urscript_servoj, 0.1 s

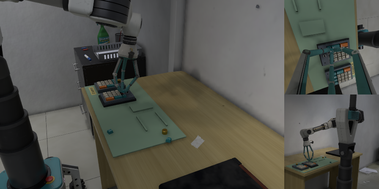R joints 78 25 -102 100 87 -83 -65, 483 -56 61, -22 -8 -97, -76 64 12, 13, tips 0 -13 200, 12 7 199, -10 6 199. Torso joints 401. Base. Camera 222 -960 528, 32 82 -47, 93 -37 -2
servoj([1.3699, 0.4434, -1.7781, 1.7427, 1.5139, -1.4503, -1.1319])
rq_move(236)
set_thumb([0.000, -0.013, 0.200])
set_index([0.012, 0.007, 0.199])
set_middle([-0.010, 0.006, 0.199])
set_torso([0.401])
set_base([0.000, 0.000, 0.0000])

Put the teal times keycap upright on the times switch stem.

servoj([1.3562, 0.3920, -1.7749, 1.6708, 1.5323, -1.4583, -1.3514])
rq_move(255)
set_thumb([0.000, -0.010, 0.198])
set_index([0.008, 0.002, 0.197])
set_middle([-0.007, 0.004, 0.198])
set_base([0.000, 0.000, 0.0001])
